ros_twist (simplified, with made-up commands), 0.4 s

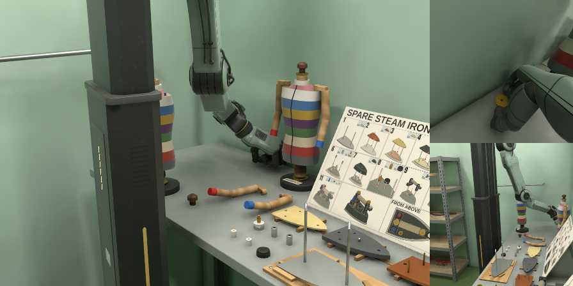R 473 356 5, 30 28 -91, 68 -73 0, 25, tips 22 26 129, 22 87 130, 8 52 90, -14 48 80. Base. Camera -415 -1237 598, 38 89 -27, 92 -40 -2

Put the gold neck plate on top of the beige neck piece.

twist: {linear: {x: 0.001, y: -0.002, z: -0.019}, angular: {x: 0.00, y: 0.00, z: 0.00}}
gripper: {position: 0.025}
thumb: {thumb_x: 0.000, thumb_y: 0.000, thumb_z: 0.000}
index: {index_x: 0.000, index_y: 0.000, index_z: 0.000}
middle: {middle_x: 0.000, middle_y: 0.000, middle_z: 0.000}
ring: {ring_x: 0.000, ring_y: 0.000, ring_z: 0.000}
cmd_vel: {linear: {x: 0.000, y: 0.000}, angular: {z: 0.000}}
